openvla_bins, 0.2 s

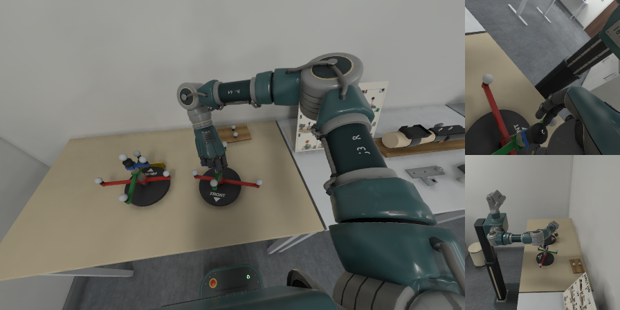R -51 25 545, -1 61 79, 41 73 -55, 37, tips 15 21 124, 24 73 126, 6 73 125, -10 40 66, -22 39 59. Base. Head -8 52. Camera 631, 0 -61 -79

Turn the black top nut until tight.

129 128 127 128 79 61 99 128 128 128 128 128 128 128 128 128 128 128 128 128 128 128 128 128 128 128 128
